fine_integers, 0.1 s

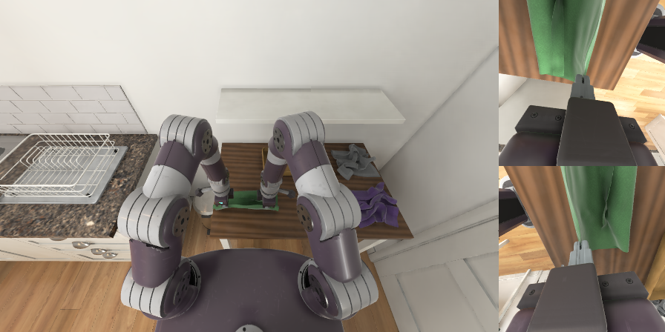R 380 -76 89, 1 0 -100, 100 1 1, 2. L 383 110 91, -1 0 -100, -100 0 1, 2. Base. Head 0 52. Camera 18 0 840, 61 0 -79, 0 -100 0
38002,-7643,8876,22095,22242,180,178,38312,11041,9054,22143,-22222,-86,182,0,0,0,9,9085

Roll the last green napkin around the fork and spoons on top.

39300,-7630,9497,22089,22242,175,0,39711,11053,9771,22139,-22229,-92,0,-1,-19,0,15,9082
